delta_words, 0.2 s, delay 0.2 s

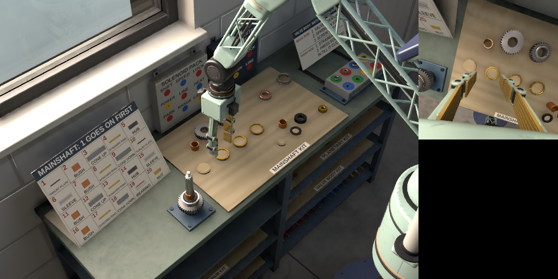R 13 1437 1303, -1 100 -5, 60 5 80, 74. Camera 1531, -1 74 68, 100 2 0

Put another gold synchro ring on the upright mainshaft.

R right 4 down 21 away 10 tipaway 3 cw 10 tipright 1
